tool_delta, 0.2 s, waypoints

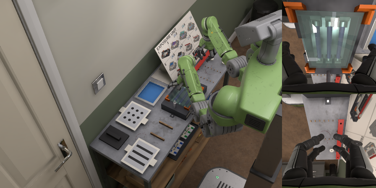R 296 1421 1476, 0 100 0, -83 0 57, 23, tips 19 -20 146, 18 20 146, -18 19 147, -18 -19 146. L 150 1500 1260, -1 100 0, -82 -1 57, 126, tips 18 101 127, 18 -103 128, -18 -103 128, -18 102 129. Base. Camera 1562, -6 76 65, 100 7 0

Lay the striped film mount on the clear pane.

R500500500500500500499t500500500i500500500m500500500r500500500 L505500493t500501500i500500500m500500500r500500500 B500500500
